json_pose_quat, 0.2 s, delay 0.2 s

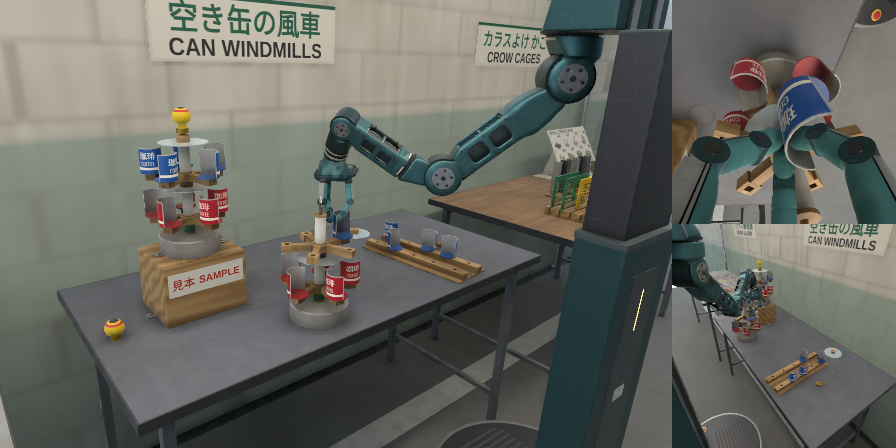R 429 384 251, -19 14 -97, -95 21 21, 4, tips 0 -10 152, 11 6 152, -8 5 152. Base. Camera -562 1093 643, 77 -56 -32, -58 -81 2
{"arm": {"position": [0.429, 0.384, 0.251], "rotation": [0.032, 0.618, -0.777, -0.113], "gripper": 0.004, "thumb": [0.000, -0.010, 0.152], "index": [0.011, 0.006, 0.152], "middle": [-0.008, 0.005, 0.152]}, "base": [0.000, 0.000, 0.000]}

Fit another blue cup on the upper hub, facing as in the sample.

{"arm": {"gripper": 0.015, "thumb": [0.000, -0.015, 0.152], "index": [0.014, 0.008, 0.152], "middle": [-0.013, 0.008, 0.152]}}
